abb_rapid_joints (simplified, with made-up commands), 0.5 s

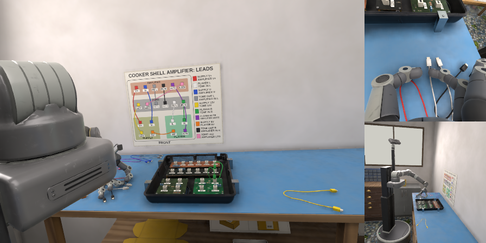R joints -86 89 -58 86 -118 -79 35, 461 247 9, 2 -67 -74, -98 -15 12, 12, tips 0 -19 158, 30 121 160, 0 17 160, -30 124 158. Torso joints 890. Base. Camera -128 -424 437, 85 50 -19, 49 -87 -8
MoveAbsJ [-85.7,89.2,-58.0,85.6,-117.8,-79.2,34.9], v10, fine, tool0;
g_MoveTo 12.4;
Set_thumb [0.0,-18.7,157.7];
Set_index [30.3,121.1,160.2];
Set_middle [0.0,16.9,160.1];
Set_ring [-30.3,123.7,157.9];
Set_torso [889.7];
Set_base [0.0,0.0,0.0];

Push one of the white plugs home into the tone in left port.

MoveAbsJ [-82.4,86.0,-57.8,83.1,-116.1,-88.0,45.1], v60, fine, tool0;
g_MoveTo 13.1;
Set_thumb [0.0,-19.6,157.4];
Set_index [30.3,124.7,156.7];
Set_middle [0.0,16.5,160.7];
Set_ring [-30.3,125.1,156.6];
Set_base [0.1,0.0,0.0];
